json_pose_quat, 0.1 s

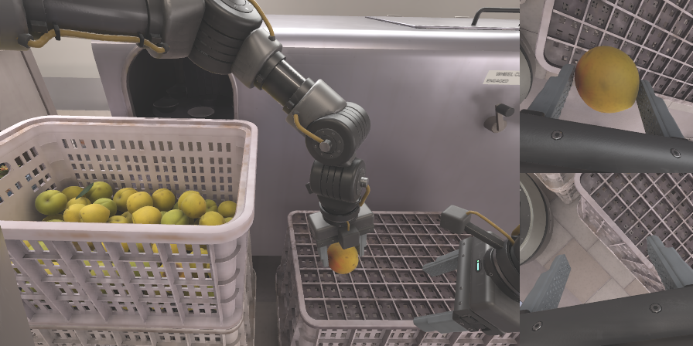R 527 -136 837, 7 43 -90, 95 24 19, 83. L 562 21 765, 20 -13 -97, 80 -55 23, 66. Camera 168 -117 1214, 60 58 -55, 71 -71 2
{"right": {"position": [0.527, -0.136, 0.837], "rotation": [0.102, -0.586, -0.779, -0.198], "gripper": 0.083}, "left": {"position": [0.562, 0.021, 0.765], "rotation": [0.102, 0.879, 0.462, 0.058], "gripper": 0.066}}

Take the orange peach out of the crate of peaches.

{"right": {"position": [0.527, -0.136, 0.838]}, "left": {"position": [0.563, 0.021, 0.730], "rotation": [0.105, 0.877, 0.465, 0.060], "gripper": 0.064}}
